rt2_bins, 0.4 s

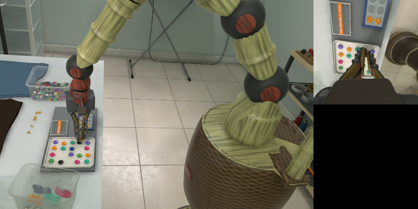R 580 -165 803, 0 0 -100, -99 -13 0, 6. Base. Camera 559 649 1527, -24 -79 -57, -97 19 14

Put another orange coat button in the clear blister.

0 113 59 127 129 129 157 255 128 128 128
